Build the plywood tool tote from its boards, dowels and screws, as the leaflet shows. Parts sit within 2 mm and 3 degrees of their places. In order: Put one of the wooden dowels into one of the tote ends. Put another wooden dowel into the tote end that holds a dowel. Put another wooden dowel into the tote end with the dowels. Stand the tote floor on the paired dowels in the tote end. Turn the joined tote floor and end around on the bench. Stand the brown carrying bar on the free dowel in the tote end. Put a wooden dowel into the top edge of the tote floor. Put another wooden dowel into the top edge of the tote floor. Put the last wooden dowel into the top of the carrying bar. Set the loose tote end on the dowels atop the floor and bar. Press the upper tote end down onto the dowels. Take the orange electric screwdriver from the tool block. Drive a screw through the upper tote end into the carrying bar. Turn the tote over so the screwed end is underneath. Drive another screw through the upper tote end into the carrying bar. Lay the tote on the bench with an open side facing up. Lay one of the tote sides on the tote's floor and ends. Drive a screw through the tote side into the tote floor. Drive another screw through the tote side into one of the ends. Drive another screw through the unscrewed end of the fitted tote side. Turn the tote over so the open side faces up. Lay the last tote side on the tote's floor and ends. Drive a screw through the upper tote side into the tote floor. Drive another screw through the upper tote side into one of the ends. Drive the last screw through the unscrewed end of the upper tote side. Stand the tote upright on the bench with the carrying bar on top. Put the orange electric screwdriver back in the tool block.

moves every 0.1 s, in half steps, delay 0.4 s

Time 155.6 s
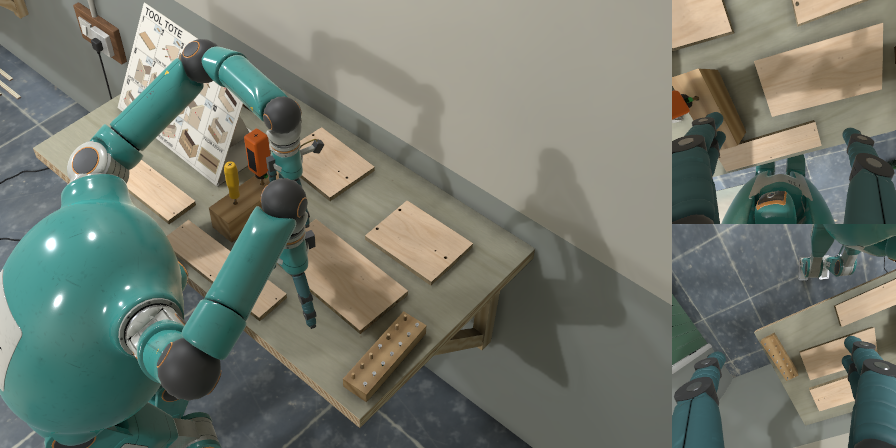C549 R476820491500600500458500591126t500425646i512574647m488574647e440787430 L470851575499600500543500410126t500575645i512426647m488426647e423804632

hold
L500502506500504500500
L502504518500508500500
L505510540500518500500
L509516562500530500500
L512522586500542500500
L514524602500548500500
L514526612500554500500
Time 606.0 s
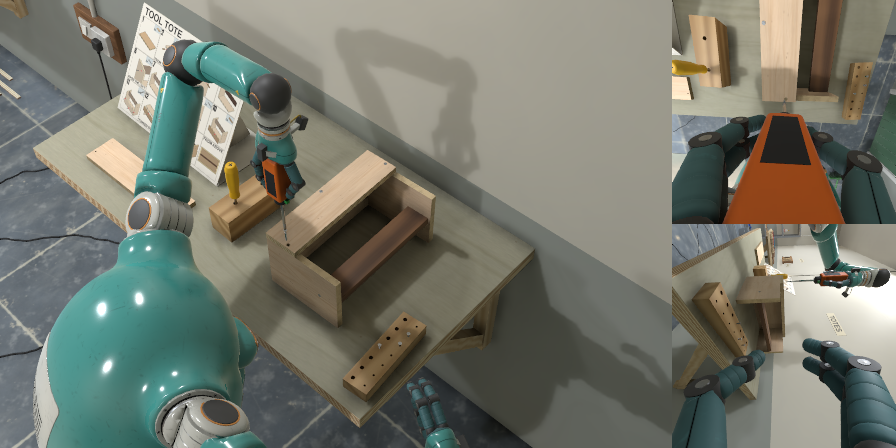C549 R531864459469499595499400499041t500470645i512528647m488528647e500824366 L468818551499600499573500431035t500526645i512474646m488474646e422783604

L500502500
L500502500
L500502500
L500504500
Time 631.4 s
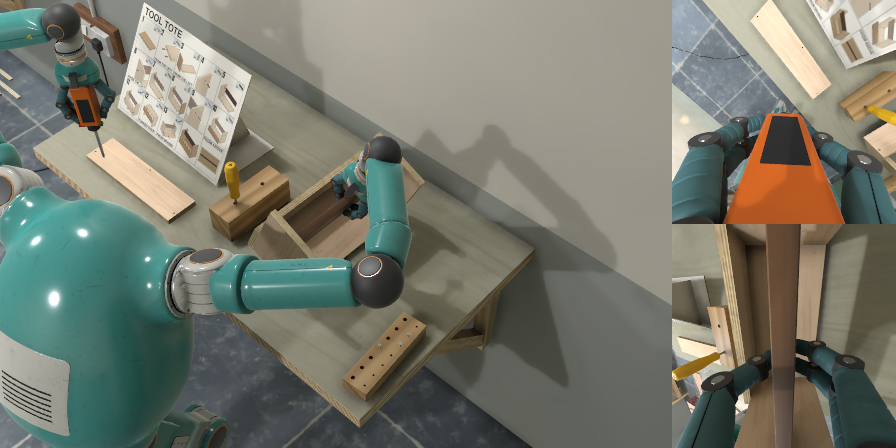C549 R496858578476595522570533436011t500486645i512515647m488514647e514808495 L363818609500600498600500504035t500526644i512474646m488474646e293783614

R502456506494522494500e491482524
R524464495498536498500e498486494
R534478491500548500500e502490480
R540488491500554502500
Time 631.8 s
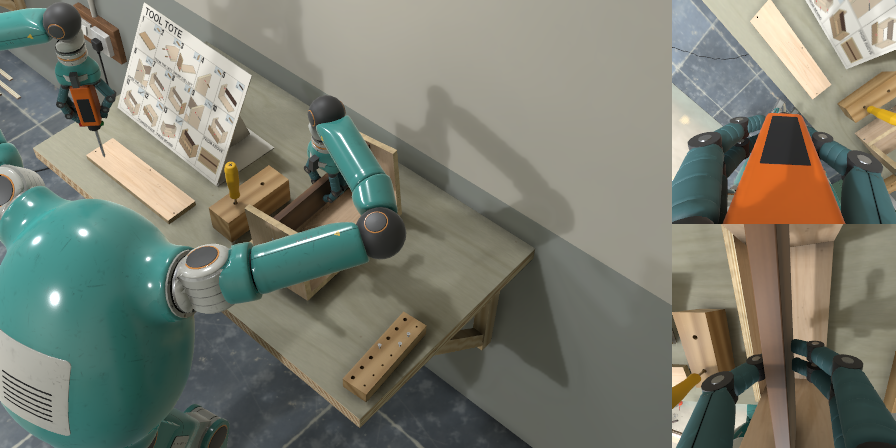C549 R487856587498600502573502431012t500485645i512514647m488514647e513808518 L364818609500600498600500504035t500526644i512474646m488474646e293783614

R542490491502558502500
R544494489502560500500
R542494489500560500500
R538494491500560500500
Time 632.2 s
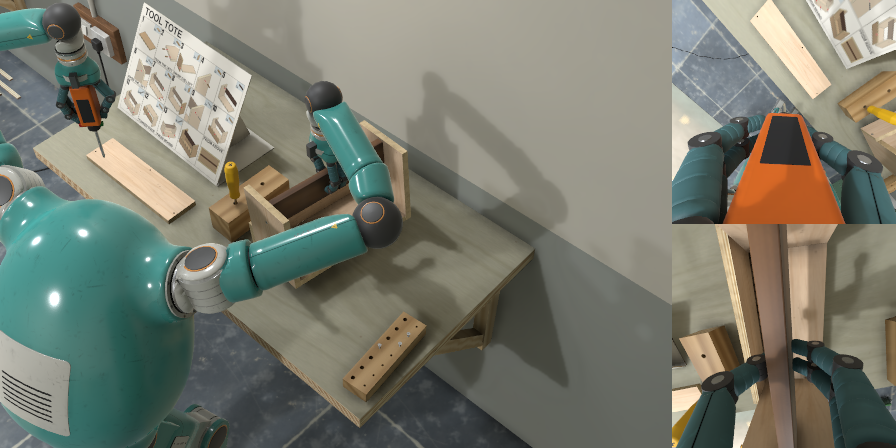C549 R493852586500600500550500413012t500485645i512514647m488514647e513806516 L364818609500600498600500504035t500526644i512474646m488474646e293783614

R530494495502560500500
R520492498502560500500
R510490498500558500500
R502490500500560500500
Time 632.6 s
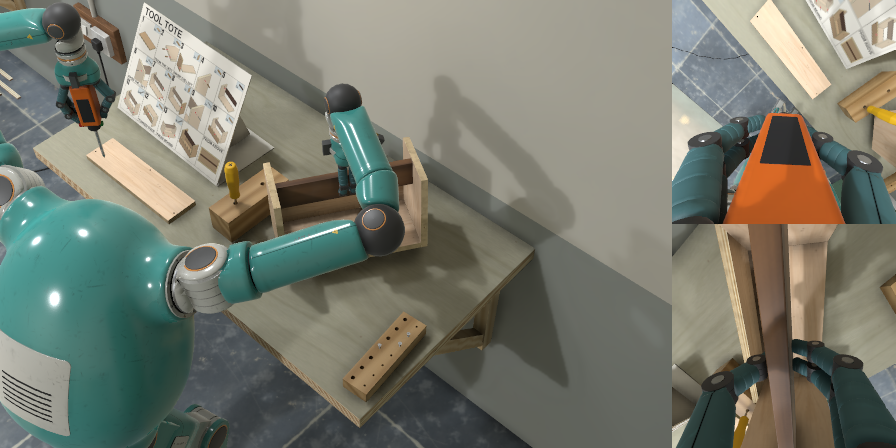C549 R502852584500600500507500400012t500485645i512514647m488514647e514806512 L364818609500600498600500504035t500526644i512474646m488474646e293783614

R500490502502560500500e498492498
R498490502502560500500e498490496
R498488502502560500500e498492500
R498490502500560500500e498494502
